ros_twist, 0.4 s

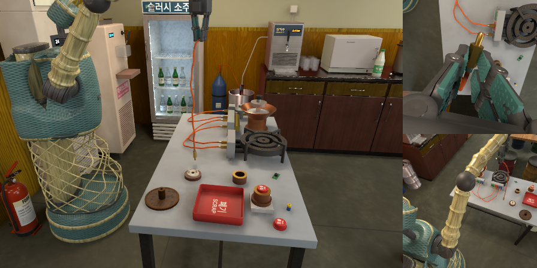R 804 -474 1337, -1 1 -100, 92 -40 -1, 15. Camera 749 -1650 1448, 5 90 -43, 100 -5 0

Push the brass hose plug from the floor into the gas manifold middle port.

twist: {linear: {x: 0.021, y: 0.077, z: -0.087}, angular: {x: -0.02, y: -0.02, z: -0.19}}
gripper: {position: 0.000}
